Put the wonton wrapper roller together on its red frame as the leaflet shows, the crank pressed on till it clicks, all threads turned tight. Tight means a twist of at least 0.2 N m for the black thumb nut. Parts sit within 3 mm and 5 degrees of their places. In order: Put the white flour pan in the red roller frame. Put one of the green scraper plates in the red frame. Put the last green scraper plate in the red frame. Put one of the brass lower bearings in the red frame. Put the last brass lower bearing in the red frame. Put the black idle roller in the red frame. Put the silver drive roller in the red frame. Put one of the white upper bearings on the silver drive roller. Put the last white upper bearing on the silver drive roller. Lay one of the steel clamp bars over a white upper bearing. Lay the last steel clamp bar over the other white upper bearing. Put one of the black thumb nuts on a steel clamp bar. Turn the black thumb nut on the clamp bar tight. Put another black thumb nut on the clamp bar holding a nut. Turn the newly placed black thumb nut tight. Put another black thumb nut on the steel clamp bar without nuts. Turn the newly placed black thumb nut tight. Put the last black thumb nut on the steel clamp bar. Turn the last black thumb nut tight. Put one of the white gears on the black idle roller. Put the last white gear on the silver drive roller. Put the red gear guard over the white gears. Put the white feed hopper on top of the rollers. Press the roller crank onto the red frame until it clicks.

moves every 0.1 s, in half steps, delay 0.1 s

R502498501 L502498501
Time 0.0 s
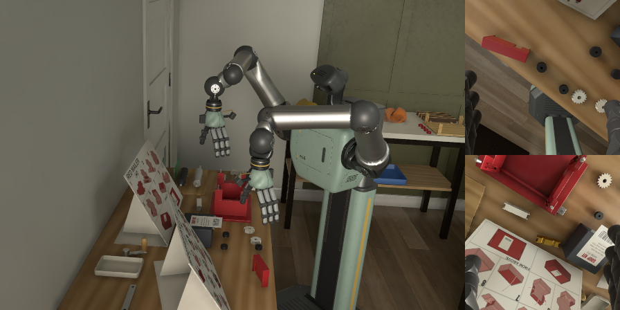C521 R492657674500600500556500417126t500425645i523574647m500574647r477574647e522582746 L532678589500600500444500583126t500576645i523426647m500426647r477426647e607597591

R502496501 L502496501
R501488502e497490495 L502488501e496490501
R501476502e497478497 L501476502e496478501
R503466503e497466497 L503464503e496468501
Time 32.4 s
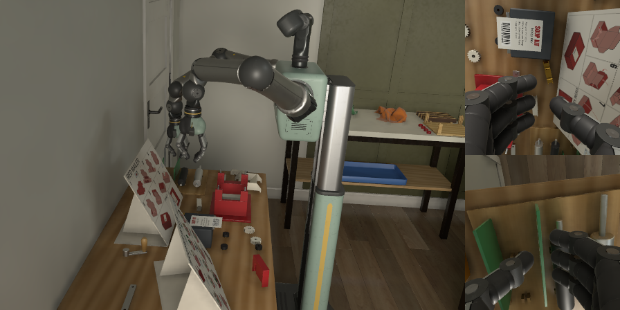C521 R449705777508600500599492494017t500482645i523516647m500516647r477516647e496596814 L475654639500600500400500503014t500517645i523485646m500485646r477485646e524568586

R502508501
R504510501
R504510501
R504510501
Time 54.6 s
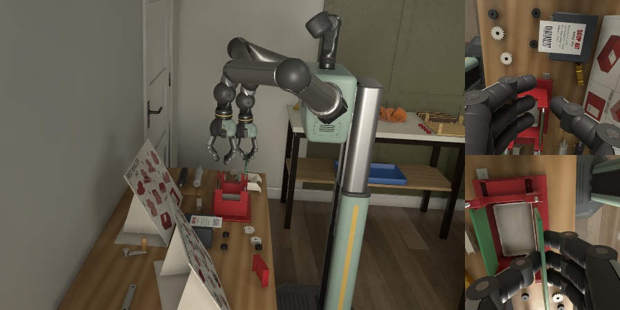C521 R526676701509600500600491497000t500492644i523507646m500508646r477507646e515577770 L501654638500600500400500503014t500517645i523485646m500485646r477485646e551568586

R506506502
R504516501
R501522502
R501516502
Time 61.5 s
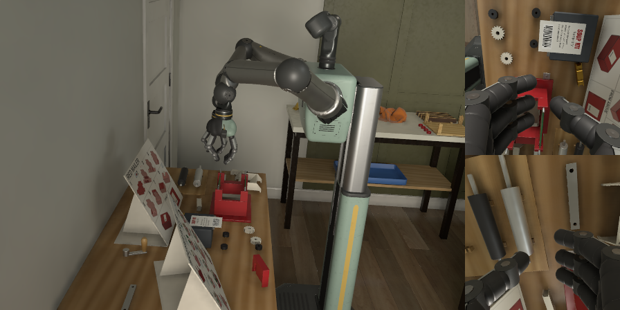C521 R488689757488599502599512488026t500477645i523521647m500521646r477521647e526583814 L501654638500600500400500503014t500517645i523485646m500485646r477485646e551568586

R446498582501504511500
R447502580501504511500e525522543
R450506575501504511500e521524535
R468522551e510524522
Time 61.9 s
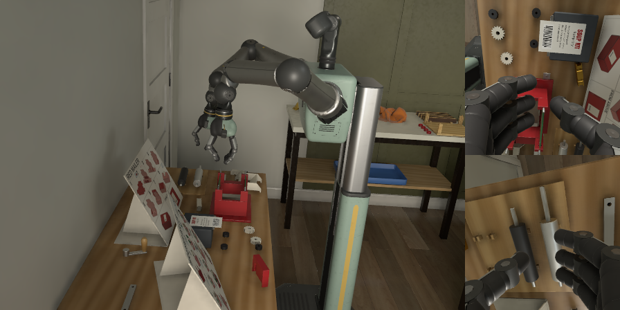C521 R474690776480598503597520485026t500477645i523521647m500521646r477521647e531586824 L501654639500600500400500503014t500517645i523485646m500485646r477485646e551568586

R484532526500502506500
R498524508
R501506502501500502500
hold
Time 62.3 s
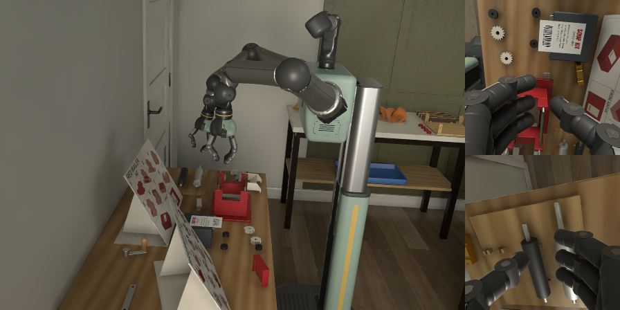C521 R473695778478598503596522485026t500477645i523521647m500521646r477521647e532590826 L501654638500600500400500503014t500517645i523485646m500485646r477485646e551568586

R502498499
hold
hold
hold
R502500499
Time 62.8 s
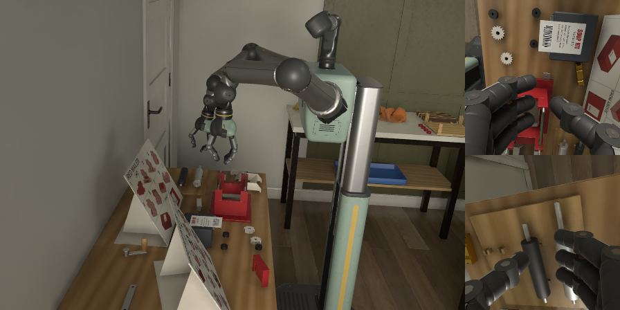C521 R473695778478597503596522485026t500477645i523521647m500521646r477521647e532590826 L501654638500600500400500503014t500517645i523485646m500485646r477485646e551568586

hold
R502498499
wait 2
B502501500
B510503500
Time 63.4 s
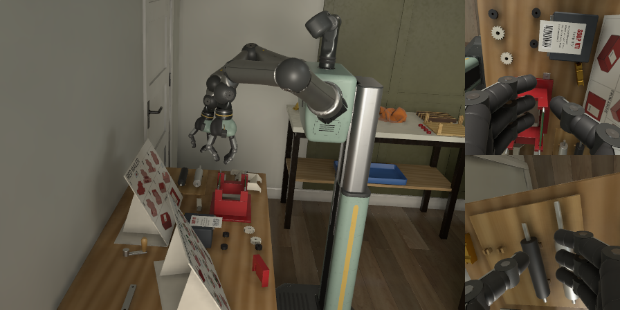C521 R473695778478597503596522485026t500477645i523521647m500521646r477521647e531590825 L501654638500600500400500503014t500517645i523485646m500485646r477485646e551568586

B520505501
B531508501
B539510501
B545511501
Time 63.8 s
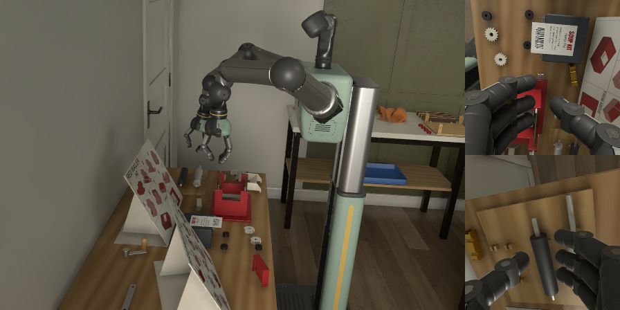C521 R463694775478597503596523485026t500477645i523521647m500521646r477521647e518590822 L492654636499600500400499503014t500517645i523485646m500485646r477485646e538568583

B547512501
B548513501
B544512500
B539510500
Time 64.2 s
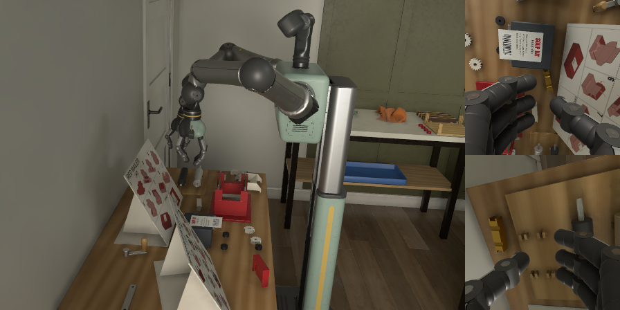C521 R441695770478598503596522486026t500477645i523521647m500521646r477521647e497590817 L470654631500600500400500503014t500517645i523485646m500485646r477485646e518568578

B532508501
B523506501
B513503500
hold
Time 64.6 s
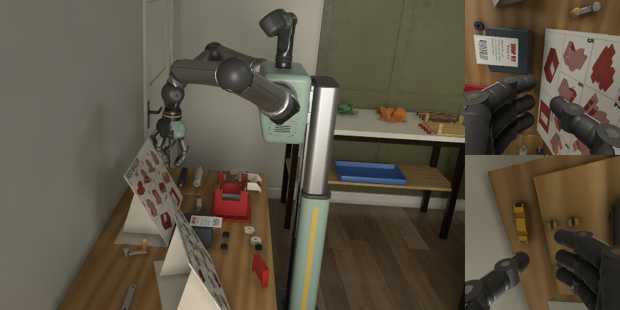C521 R428695766478598503597522486026t500477645i523521647m500521646r477521647e487589815 L457654627500600500400500503014t500517645i523485646m500485646r477485646e508568575

hold
hold
hold
hold
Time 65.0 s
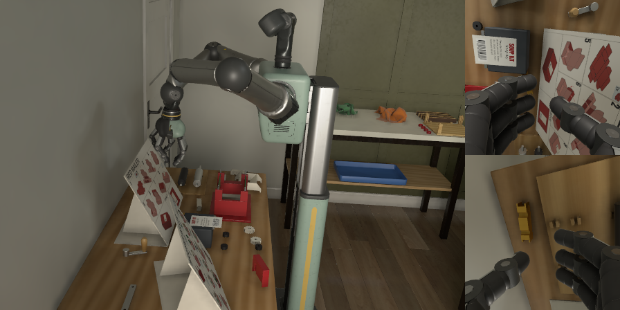C521 R429694767478597503596523486026t500477645i523521647m500521646r477521647e487590815 L458654628499600500400499503014t500517645i523485646m500485646r477485646e508568575

hold
hold
hold
hold
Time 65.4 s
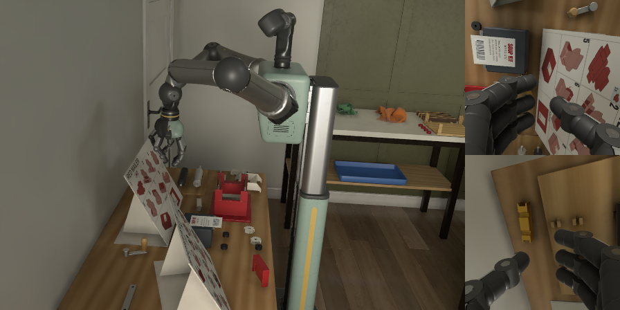C521 R428695767478598503596522486026t500477645i523521647m500521646r477521647e486590815 L457654628500600500400500503014t500517645i523485646m500485646r477485646e507568575

R485514502
R463534504
R451548502
R445554502
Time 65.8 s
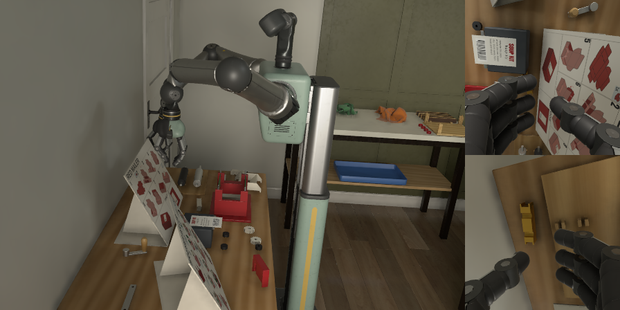C521 R421701767478598503597522486026t500477645i523521647m500521646r477521647e483594811 L457654628500600500400500503014t500517645i523485646m500485646r477485646e507568575

R451560502e474552469
R463560504e480558475 Le495502503
R482552503
R495540503
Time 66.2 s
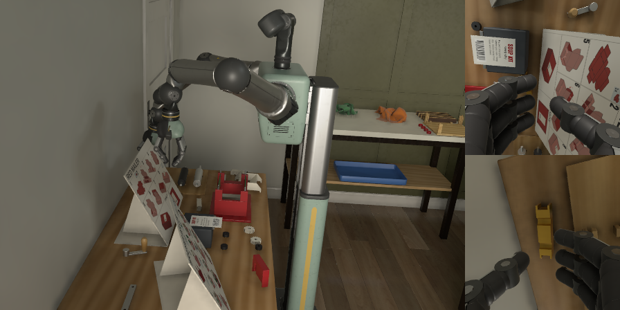C521 R413714768478598503597522486026t500477645i523521647m500521646r477521647e478604805 L457654628500600500400500503014t500517645i523485646m500485646r477485646e507568575

R500522500
R500504500
hold
hold
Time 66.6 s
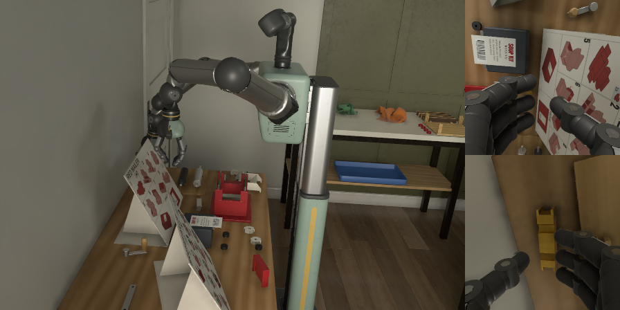C521 R412717768478597503596522486026t500477645i523521647m500521646r477521647e478606804 L457654628500600500400500503014t500517645i523485646m500485646r477485646e507568575

hold
R504502501
R502508501
R501510502
R501510502
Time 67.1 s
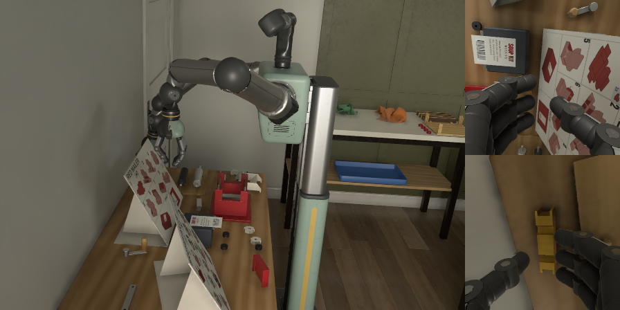C521 R412719768478597503596522486026t500477645i523521647m500521646r477521647e477607804 L457654628500600500400500503014t500517645i523485646m500485646r477485646e507568575

R501510502
R502508501
R502508501499502502500
R504510501
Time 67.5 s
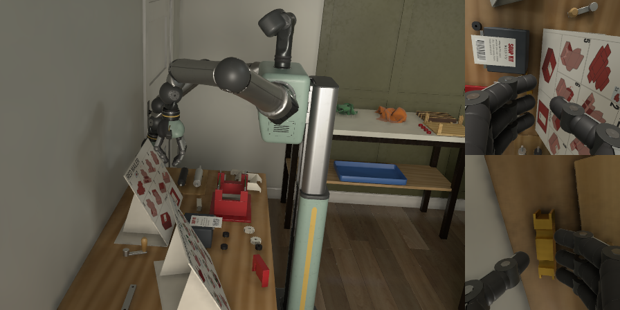C521 R412721768478597503596523485026t500477645i523521647m500521646r477521647e477609804 L457654628500600500400500503014t500517645i523485646m500485646r477485646e507568575

R504510501
R501510502
R502510501
R502510501
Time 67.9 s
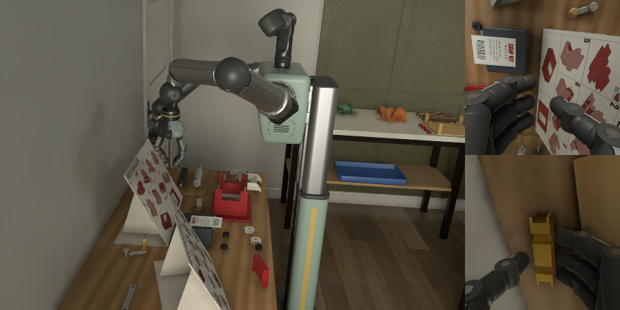C521 R412724768477597503596523485026t500477645i523521647m500521646r477521647e477610804 L457654628500600500400500503014t500517645i523485646m500485646r477485646e507568575

R502506501
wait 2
R502498501t500501500i500498500m500499500r500498500
Rt500505500i500495500m500495500r500495500
Rt500508500m500492500
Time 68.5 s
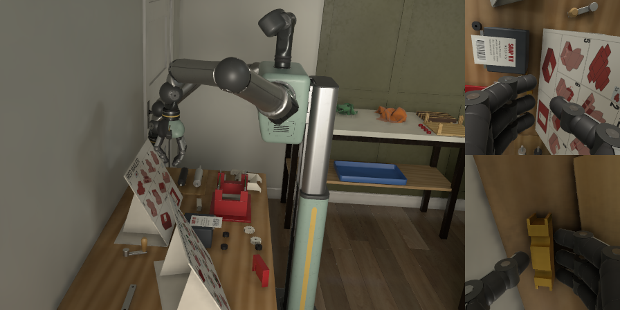C521 R412725768477597503596523485025t500477645i523520647m500521646r477520647e477611803 L457654628500600500400500503014t500517645i523485646m500485646r477485646e507568575

Ri500495500m500496500r500495500
Rt500502500i500495500m500495500r500495500
Rt500506498i500497499m500496499r500497499
Rt500521490i500490496m500489496r500490496
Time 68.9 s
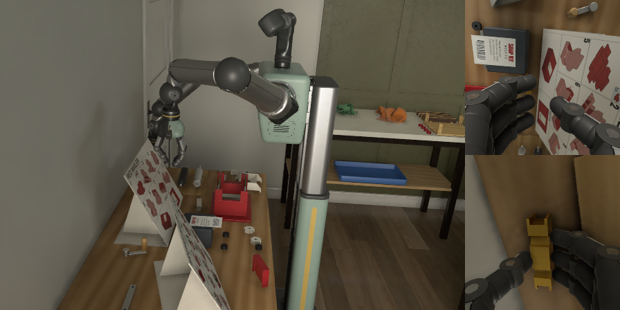C521 R412725768477597503596523485017t500481645i523516647m500516647r477516647e477611803 L457654628500600500400500503014t500517645i523485646m500485646r477485646e507568575

Rt500534480i500483492m500483492r500483492
Rt500536477i500481491m500480491r500481491
Rt500534479i500480491m500479491r500480491
Rr500479491
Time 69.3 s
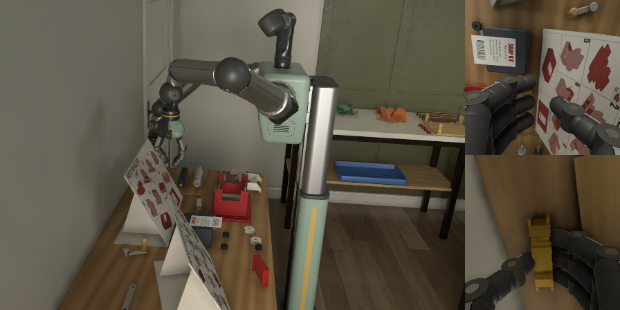C521 R412725768477597503596523485012t500485643i523515646m500515647r477515647e477611803 L457654628500600500400500503014t500517645i523485646m500485646r477485646e507568575

Rm500479490
hold
R502494501
R505470497500504500500
R511442493501510498500
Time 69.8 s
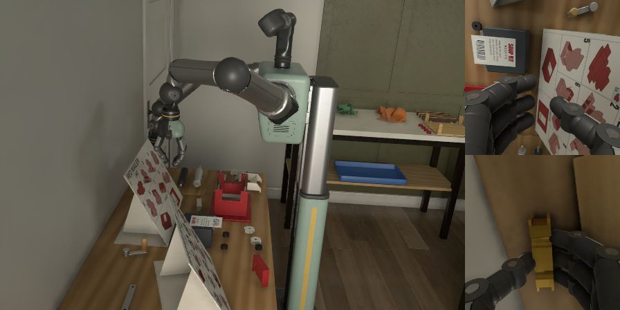C521 R413723768478597503596523484012t500485643i523515646m500515647r477515647e477610804 L457654628500600500400500503014t500517645i523485646m500485646r477485646e507568575

R527426481499526498500
R546424466497542497500e500464500 Le495500503
R560436453497548495500e495472490
R569448446497550495500t500532481i500479490m500478490r500479490e491482483
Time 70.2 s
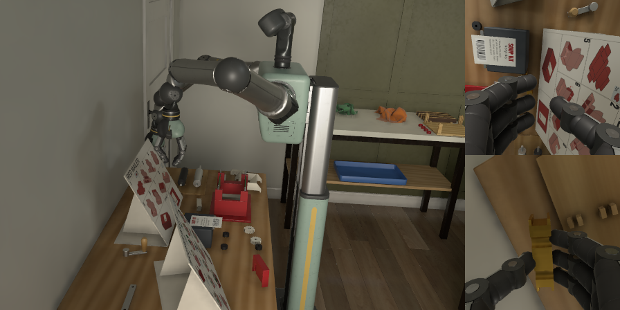C521 R421708761481598507589520458012t500485643i523515646m500515647r477515647e478602805 L457654628500600500400500503014t500517645i523485646m500485646r477485646e507568575

R571456444499550496500e488486478
R571458444499550496500e485484473
R572456442499550498500e481464459
R574456443501550498500e479440444
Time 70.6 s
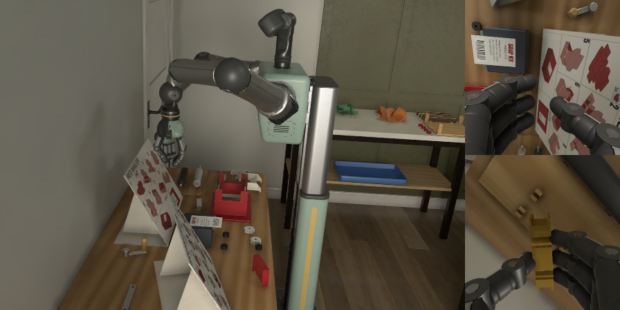C521 R437699749487598512567518428012t500485643i523515646m500515647r477515647e475597799 L457654628500600500400500503014t500517645i523485646m500485646r477485646e507568575

R573458445501550498500e482430434
R574456443502552499500e486426429
R573456445502552499500e492428424
R573458447502550499500e497436426
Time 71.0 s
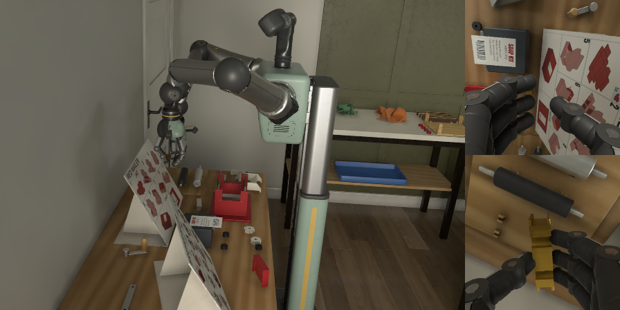C521 R454689735494598518531519407012t500485643i523515646m500515647r477515647e472581785 L457654627500600500400500503014t500517645i523485646m500485646r477485646e507568575

R570458448504548499500e500450431
R567458451504546501500e503458434
R554468460504538501500e505462447
R538476472502526501500e505476462
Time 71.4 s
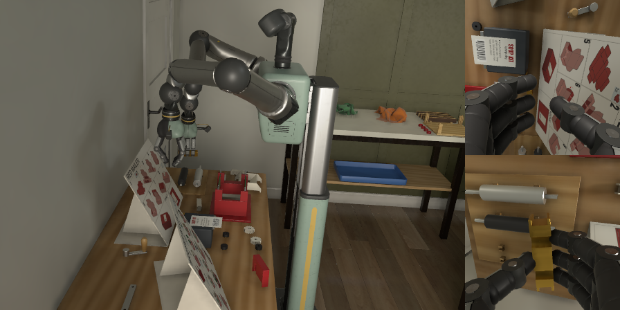C521 R467681725499597522501522403012t500485643i523515646m500515647r477515647e473570771 L457654627500600500400500503014t500517645i523485646m500485646r477485646e507568575

R521488485500514500500e501492482
R507494498
hold
Rt500531482r500478490
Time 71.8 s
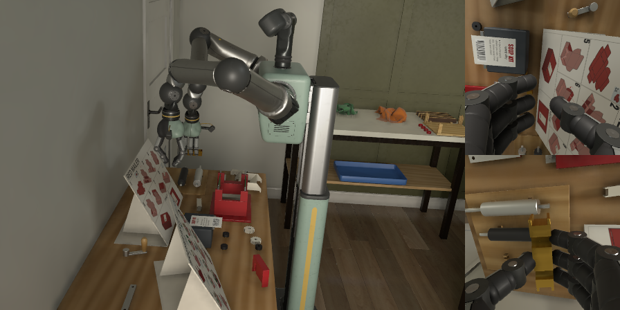C521 R468680724500597522497522403012t500485643i523515646m500515647r477515647e473569769 L457654628500600500400500503014t500517645i523485646m500485646r477485646e507568575

R504498501500500500500 B499500500
B492502500
B479504499
B465507499
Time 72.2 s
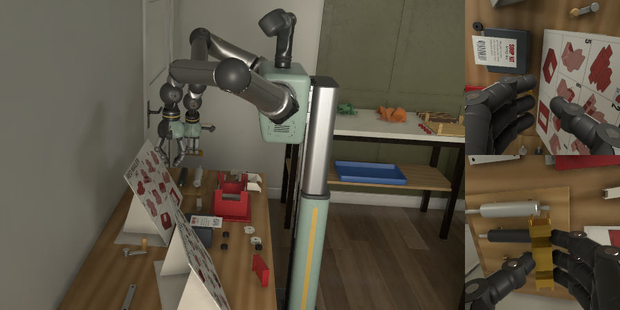C521 R471681723501597522497522403012t500485643i523515646m500515647r477515647e477569768 L460655627500600500400500503014t500517645i523485646m500485646r477485646e511568574

L515494500 B454510499
B446512499
B443512498
B445512498
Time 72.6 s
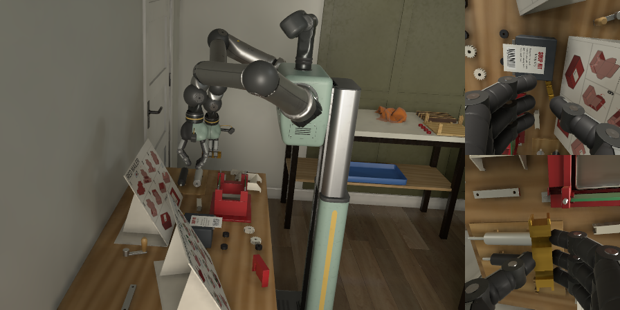C521 R499680717500597523497523403012t500485643i523515646m500515647r477515647e500569763 L488654621499600501400499503014t500517645i523485646m500485646r477485646e534568569

B452510499
B461508499
B473506499
B487503500
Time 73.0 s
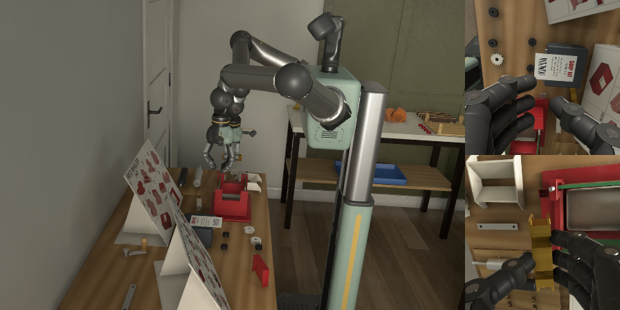C521 R514680714500597522496522403012t500485643i523515646m500515647r477515647e518569759 L502654617499600500400499503014t500517645i523485646m500485646r477485646e550568565

hold
hold
hold
hold
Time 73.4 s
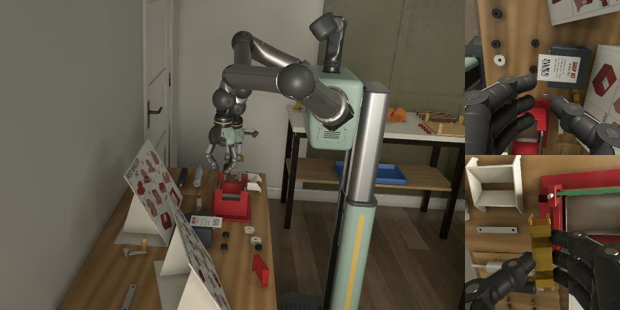C521 R513681714501597522497522403012t500485643i523515646m500515647r477515647e519569759 L500655618500600500400500503014t500517645i523485646m500485646r477485646e550568565

Rt500531483i500478490m500477489r500478489
hold
hold
hold
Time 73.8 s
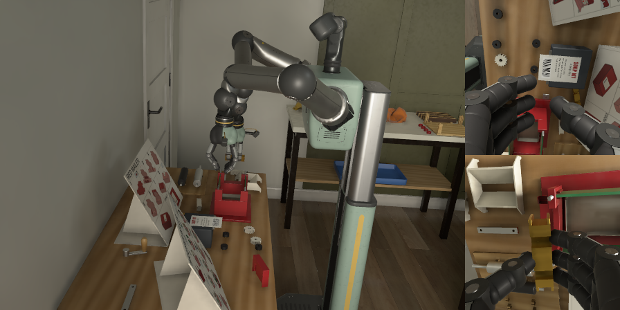C521 R514680714500597522497522403012t500485643i523515646m500515646r477515646e519569759 L502654617500600501400499503014t500517645i523485646m500485646r477485646e551568565

hold
R499524504
R499548504
R499554504
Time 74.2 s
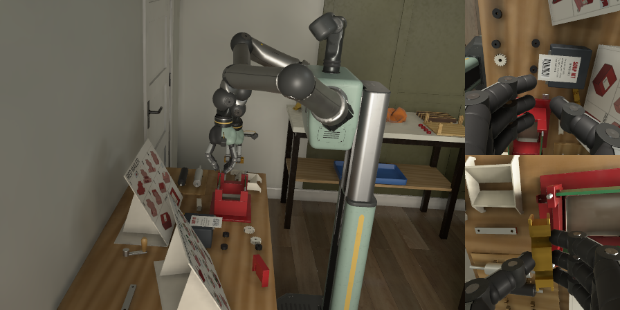C521 R513686714500597522497522403012t500485643i523515646m500515646r477515646e517573758 L502654618500600500400500503014t500517645i523485646m500485646r477485646e551568565

R499544504
R501526502
hold
hold
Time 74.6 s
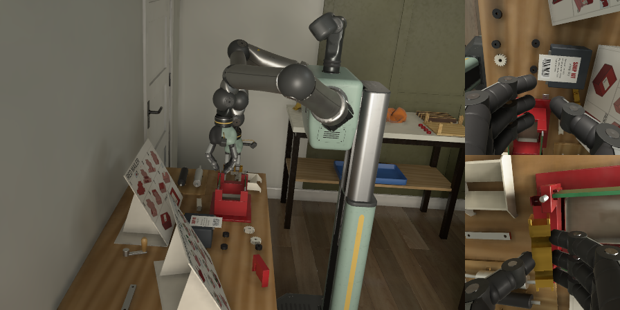C521 R513693714500597523497523403012t500485643i523515646m500515646r477515646e515578757 L502654617500600500400500503014t500517645i523485646m500485646r477485646e551568565

hold
hold
hold
R501496502
hold
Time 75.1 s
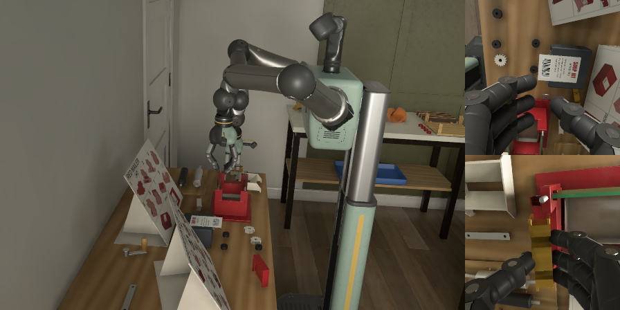C521 R513692714500597522497522403012t500485643i523515646m500515646r477515646e515578757 L502654617500600500400500503014t500517645i523485646m500485646r477485646e551568565

R503498503
R503498503t500530484
hold
R501494502498500499500
R503476503494500500500
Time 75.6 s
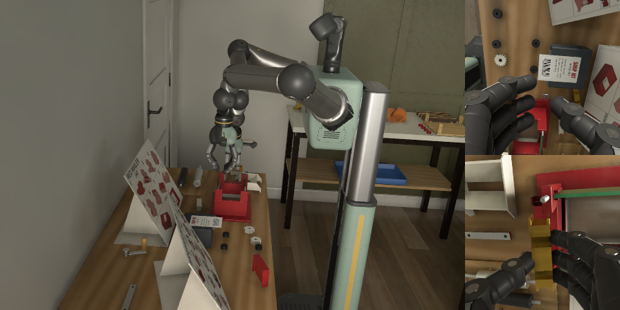C521 R513692714500598521497521402012t500484644i523515646m500515646r477515646e515578758 L502654617500600500400500503014t500517645i523485646m500485646r477485646e551568565

R503462503487500500500
R503476503479500500500e516486559
R505500504475500499500
R503520503481500501500
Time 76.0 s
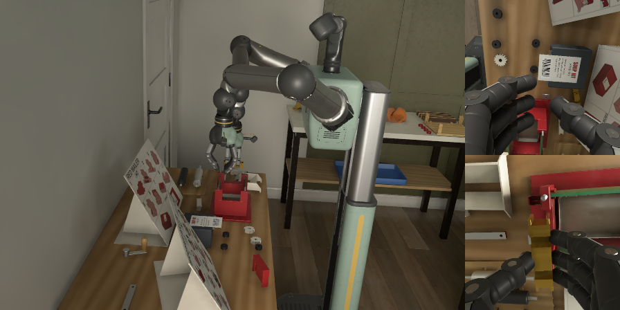C521 R513688714500600508497508400012t500484644i523515646m500515646r477515646e518575770 L502654617500600501400500503014t500517645i523485646m500485646r477485646e551568565

R501530504487500500500
R504520501
hold
hold
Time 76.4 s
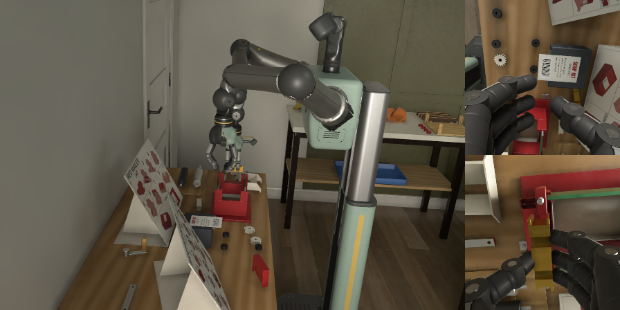C521 R513693714500600503497503400012t500484644i523515646m500515646r477515646e518579774 L501654618500600500400500503014t500517645i523485646m500485646r477485646e551568565

hold
R501506502502500501500
R499512502
R499512502502500499500
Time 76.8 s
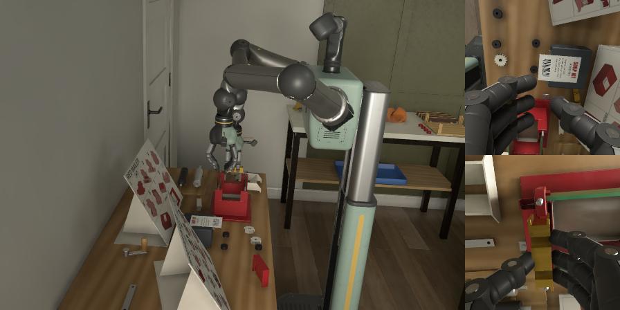C521 R513694714500600504497504400012t500484644i523515646m500515646r477515646e518580773 L502654617500600500400500503014t500517645i523485646m500485646r477485646e551568565

R501508502
R504506501
R504504501
hold
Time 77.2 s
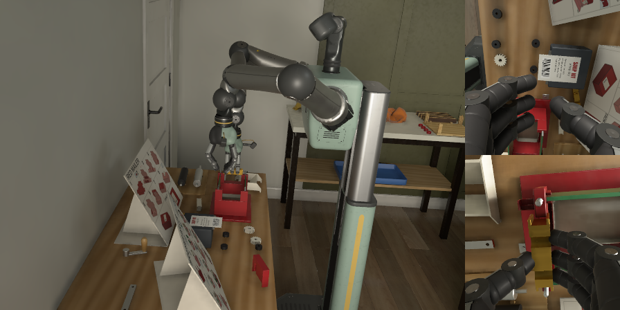C521 R513696714501600505497505400012t500484644i523515646m500515646r477515646e517582772 L502654617500600500400500503014t500517645i523485646m500485646r477485646e551568565

hold
R501514502
R503530503
R503536503
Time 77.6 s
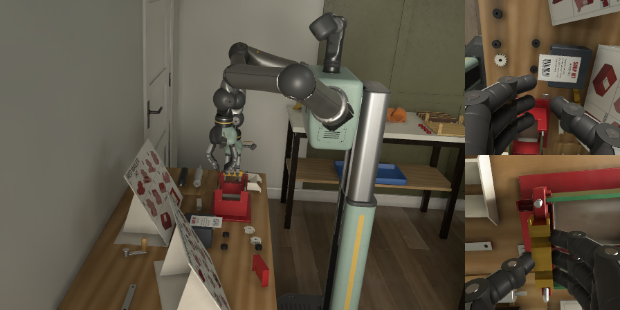C521 R513700714501600505497505400012t500484644i523515646m500515646r477515646e516584771 L502654617500600500400500503014t500517645i523485646m500485646r477485646e551568565

R501536502e492524485
R501528502
R504518501
R504508501
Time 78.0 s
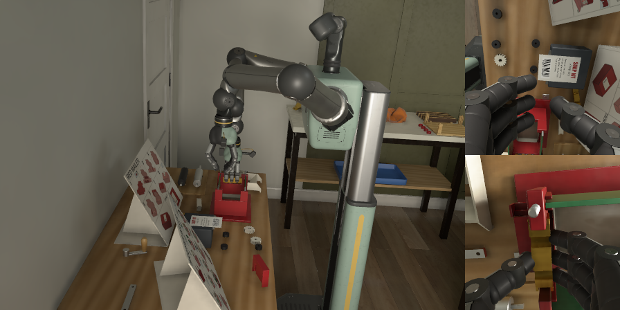C521 R513707714501600505497505400013t500484644i523515646m500515646r477515646e515589769 L502654617500600500400500503014t500517645i523485646m500485646r477485646e551568565

hold
R501498502
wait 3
Rt500516494i500488495m500488495r500489496
Rt500499500i500499500m500499500r500499500
Ri500501500m500501500r500501500
hold
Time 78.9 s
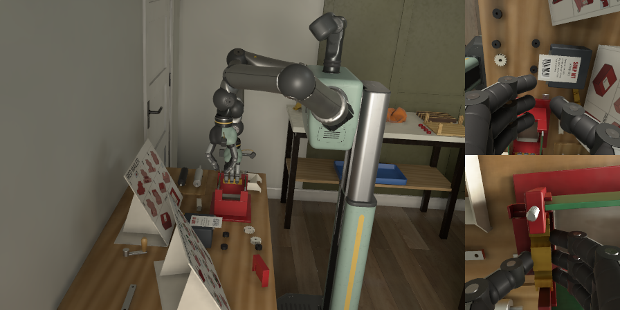C521 R513707714501600505497505400016t500482644i523516647m500516647r477516647e515589769 L502654617500600500400500503014t500517645i523485646m500485646r477485646e551568565

Rt500500499i500501500m500501500r500501500
hold
Rt500497499i500503499m500503499r500503499
Rt500496500i500504499m500504499r500504499
Ri500503499m500503499r500503499
Rt500498501i500502500m500502500r500502500
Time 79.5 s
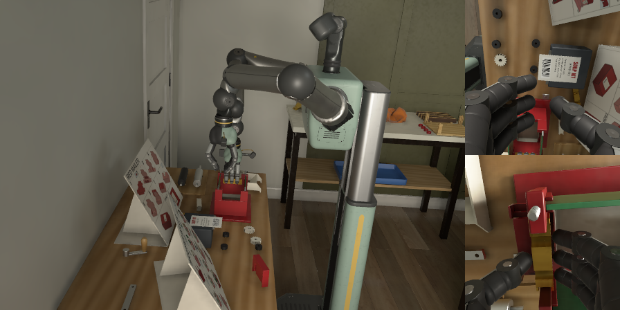C521 R513707714501600505497505400024t500479644i523520646m500520646r477520646e515589769 L502654617500600500400500503014t500517645i523485646m500485646r477485646e551568565

R502492501r500501501
R502480501t500499501m500501501r500501501
R501470502t500499501
R503464503
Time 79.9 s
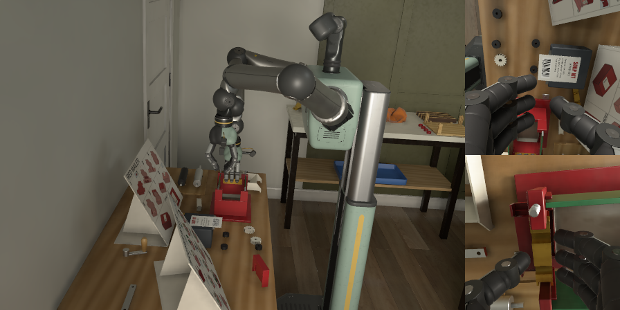C521 R513703714501600505497505400026t500478645i523521646m500521647r477521647e515586770 L502654617500600500400500503014t500517645i523485646m500485646r477485646e551568565

R504470501
R502486501
hold
hold
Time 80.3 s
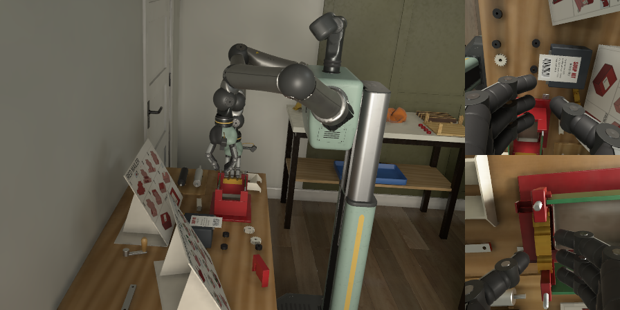C521 R513699714501600505497505400027t500477645i523521646m500522647r477521647e516584771 L502654617500600500400500503014t500517645i523485646m500485646r477485646e551568565

hold
L490520518500496500500t500502500i500497500m500498500r500497500
L477544535500494500500t500506500i500494500m500494500r500494500
L465564546501492498500t500508500i500493500m500492500r500492500
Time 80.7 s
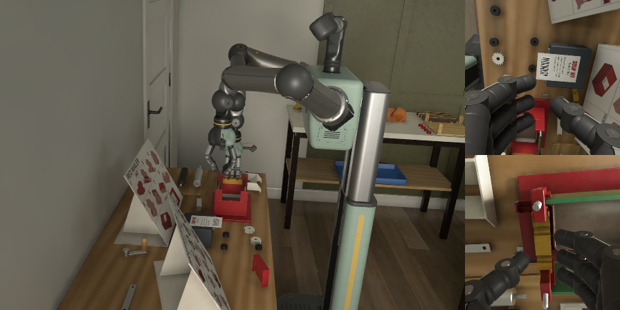C521 R513699714501600505497505400027t500477645i523521646m500522647r477521647e516584771 L499659621500600501400500501018t500518645i523483646m500483646r477483646e546569568

L459570552500490500500m500494500
L459576554500488500500
L459574554500488500500e431524561
L460574555500488500500
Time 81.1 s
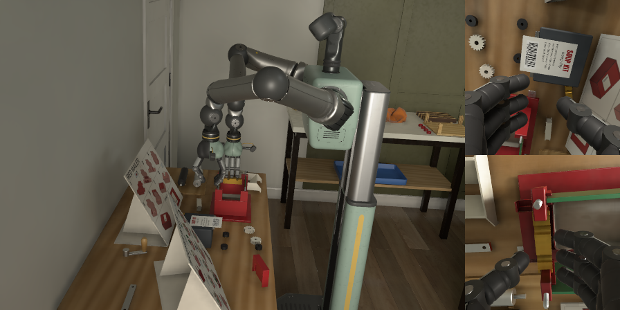C521 R513699714501600505497505400027t500477645i523521646m500522647r477521647e516584771 L488678634502600500400502492030t500525645i523478646m500477646r477477646e531574580

L460572555500490500500
L459576554500490500500
L457574552500488500500
L457574552500488500500
